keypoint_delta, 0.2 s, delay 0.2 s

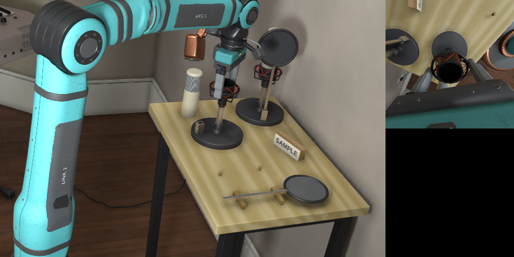R 188 789 1557, -1 100 0, -44 -1 -90, 84. Camera 944, 6 51 86, 99 -12 0

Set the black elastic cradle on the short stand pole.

R500501499546501429454501575
